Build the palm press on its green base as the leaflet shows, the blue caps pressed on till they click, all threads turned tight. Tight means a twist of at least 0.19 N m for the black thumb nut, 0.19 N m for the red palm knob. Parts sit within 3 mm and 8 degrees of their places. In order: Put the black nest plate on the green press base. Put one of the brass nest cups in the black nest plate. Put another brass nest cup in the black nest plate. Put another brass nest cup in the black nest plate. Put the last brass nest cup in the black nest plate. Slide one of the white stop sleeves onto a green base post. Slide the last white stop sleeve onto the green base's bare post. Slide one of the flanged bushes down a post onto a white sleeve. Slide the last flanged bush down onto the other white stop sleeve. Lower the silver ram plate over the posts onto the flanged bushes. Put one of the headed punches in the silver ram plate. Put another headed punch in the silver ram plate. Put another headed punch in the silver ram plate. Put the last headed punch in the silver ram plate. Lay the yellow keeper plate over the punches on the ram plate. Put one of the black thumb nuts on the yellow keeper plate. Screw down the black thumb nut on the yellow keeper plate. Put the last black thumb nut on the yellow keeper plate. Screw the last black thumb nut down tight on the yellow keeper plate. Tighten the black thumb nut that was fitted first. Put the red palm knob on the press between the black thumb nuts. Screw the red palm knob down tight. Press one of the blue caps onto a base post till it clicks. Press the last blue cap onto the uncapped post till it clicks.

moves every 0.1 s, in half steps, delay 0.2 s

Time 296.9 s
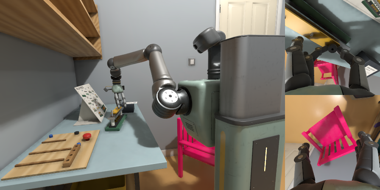C509 R656551544500600500404500472126t500425645i523574647m500574647r477574647e681472473 L453555501500600500448500586023t500521645i523419644m500481646r477422644e517472459

L500500498500390500500t500502500
L500500498500388500500
L500498498500390500500
L500498498500392500500i500492495r500491496e492496493
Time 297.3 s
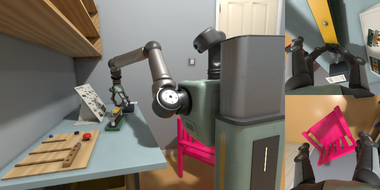C509 R656552544500600500404500472126t500425645i523574647m500574647r477574647e681472473 L453555502500600500403500522026t500523645i523419644m500479646r477422645e515468454

L500500498500390500500i500488493m500499501r500488494e497502503
L500500500500390500500i500488493r500488494e497502503
L498500498502398500500r500491495
L500498498502434500500r500495497
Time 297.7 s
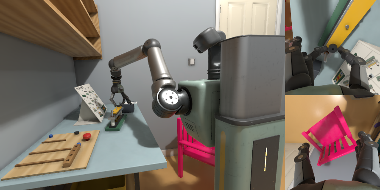C509 R656551544500600500404500472126t500425645i523574647m500574647r477574647e681472473 L453555502500600500418500443027t500524645i523410639m500479646r477414641e515467453

Li500499499
L500498498500498500500i500498499
Li500498498
hold
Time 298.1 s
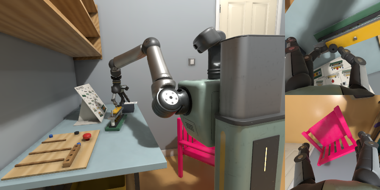C509 R656551544500600500404500472126t500425645i523574647m500574647r477574647e681472473 L453555502500600500446500416028t500524645i523406637m500478647r477407637e514466451

Li500501500
Lt500496500i500492494m500504500r500490492
L500500498500504500500t500495499i500494495m500508498r500491493
L500500498500506500500t500488496i500499499m500518493r500498498
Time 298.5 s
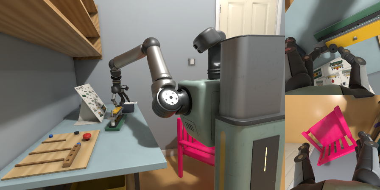C509 R656552544500600500404500472126t500425645i523574647m500574647r477574647e681472473 L453555502500600500446500416028t500524645i523405635m500478647r477407637e514466451

L502498498500508500500t500482493i500506505m500525488r500505504
L502498498500532500500t500489496i500506505m500515494
L500498498500572500500t500492497i500506505m500510496r500506505
L500496498500600500500i500507505m500511496r500507505
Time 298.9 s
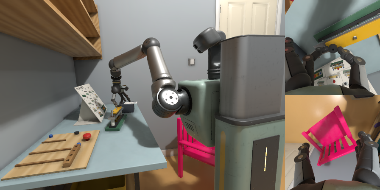C509 R656552544500600500404500472126t500425645i523574647m500574647r477574647e681472473 L453555502500600500440500420020t500521644i523403634m500483645r477403634e514467452

L500498498500610500500t500492497i500507504
L499498496500610500500t500490497i500507504m500514495r500505503
L499496496500610500500t500489497i500506504r500505503
L499496496500610500500i500507504r500505503e502518518
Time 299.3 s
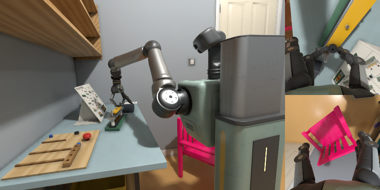C509 R656552544500600500404500472126t500425645i523574647m500574647r477574647e681472473 L453555502500600500402500481020t500521644i523412640m500483645r477411639e516471458

L499498496500608500500m500515495r500505503e500510510
L500498498500610500500t500491497i500502501m500514495e498502502
L500496498500612500500t500492497i500501500m500512496e497504503
L499498496500584500500t500493498i500501500m500511497e497504503
